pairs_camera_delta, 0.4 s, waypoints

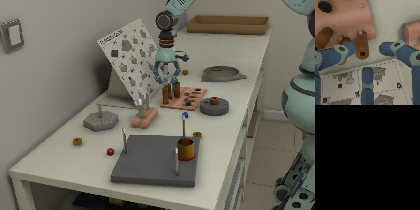R 36 -95 1505, 0 92 40, -91 17 -38, 38, tips 0 -27 147, 23 13 147, -23 14 147. Base. Camera 647, -5 -91 -41

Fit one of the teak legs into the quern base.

position x=-2 y=-1 z=+16 rotation rx=+0.3 ry=+0.2 rz=+0.2 grip=+1 thumb thumb_x=+0 thumb_y=+0 thumb_z=+0 index index_x=+0 index_y=+0 index_z=+0 middle middle_x=+0 middle_y=+0 middle_z=+0
